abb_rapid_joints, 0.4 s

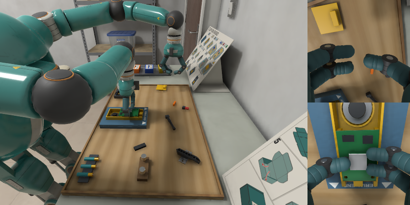R joints 98 32 -72 98 84 -91 -5, 428 17 45, -2 -2 -100, -2 100 -2, 19, tips 0 -19 129, 12 17 131, -12 17 130. L joints 110 56 -90 69 -76 83 14, 612 236 115, 0 0 -100, 94 -35 0, 11, tips 0 15 130, 12 -13 131, -12 -14 130. Torso joints 437. Base. Camera 553 -517 430, -4 84 -54, 100 4 -2
T_ROB_R: MoveAbsJ [97.7,31.7,-72.4,98.0,83.7,-91.2,-4.6], vmax, fine, tool0;
T_ROB_R: g_MoveTo 18.7;
T_ROB_R: Set_thumb [0.0,-18.8,129.4];
T_ROB_R: Set_index [11.5,17.2,130.5];
T_ROB_R: Set_middle [-11.5,16.7,130.4];
T_ROB_L: MoveAbsJ [109.9,56.2,-89.6,68.5,-75.9,82.6,14.1], vmax, fine, tool0;
T_ROB_L: g_MoveTo 11.0;
T_ROB_L: Set_thumb [0.0,14.7,129.6];
T_ROB_L: Set_index [11.5,-13.3,131.0];
T_ROB_L: Set_middle [-11.5,-13.6,130.0];
Set_torso [436.9];
Set_base [0.0,0.0,0.0];

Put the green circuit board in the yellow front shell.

T_ROB_R: MoveAbsJ [97.3,31.6,-72.7,97.8,83.2,-90.8,-4.7], vmax, fine, tool0;
T_ROB_R: g_MoveTo 3.6;
T_ROB_R: Set_thumb [0.0,-15.8,127.4];
T_ROB_R: Set_index [11.5,15.9,129.2];
T_ROB_R: Set_middle [-11.5,14.7,130.4];
T_ROB_L: g_MoveTo 10.4;
T_ROB_L: Set_thumb [0.0,14.9,129.9];
T_ROB_L: Set_index [11.5,-13.1,131.1];
T_ROB_L: Set_middle [-11.5,-13.7,129.7];
